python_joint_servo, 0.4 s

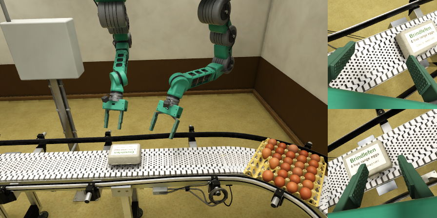R joints -2 -67 6 139 0 -51 -145, 235 -266 169, 59 -14 -80, -23 -97 0, 58. L joints -46 -40 16 120 13 -69 -151, 285 -33 169, 48 -38 -79, -61 -79 0, 104. Torso joints 245. Base. Camera 1115 -31 775, -86 1 -50, 3 100 -3
right.servo_j([-0.033, -1.161, 0.113, 2.429, 0.005, -0.889, -2.533])
right.gripper.move(0.058)
left.servo_j([-0.810, -0.692, 0.280, 2.086, 0.226, -1.202, -2.638])
left.gripper.move(0.104)
torso.move(0.245)
base.move(0.000, 0.000, 0.000)

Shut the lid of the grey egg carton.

right.servo_j([0.012, -1.177, 0.101, 2.459, 0.003, -0.885, -2.537])
right.gripper.move(0.104)
left.servo_j([-0.811, -0.691, 0.278, 2.084, 0.223, -1.200, -2.638])
torso.move(0.246)
